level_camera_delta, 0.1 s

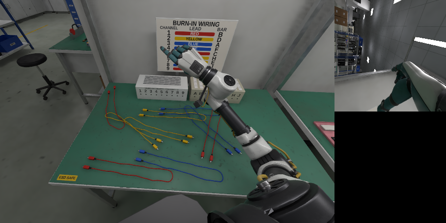R 26 239 521, -51 5 86, -66 -67 -35, 72, tips 15 -12 123, 15 106 124, 6 44 75, -10 40 66, -21 39 60. Base. Head -25 44. Camera 1435, 1 73 69, 100 -2 0

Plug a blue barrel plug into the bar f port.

R513503521459502539499t500500500i500500500m500500500r500500500l501499500 E501500
